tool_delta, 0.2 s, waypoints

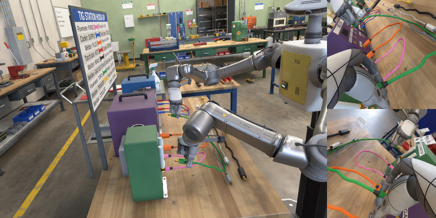R 24 469 1098, -13 99 0, 3 0 -100, 3, tips 18 37 121, 19 65 122, 7 48 68, -11 47 60. L 42 518 752, -19 98 -1, 10 1 -99, 3, tips 18 -38 122, 18 -66 123, 7 -49 68, -11 -46 60. Base. Camera 650, -3 36 93, 100 9 0

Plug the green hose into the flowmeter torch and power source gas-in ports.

R487500525500500500497t499518492i503486493m500500500r500500500 L492500542499499501497t501481492i503516493m500501501r500500500 B500500500
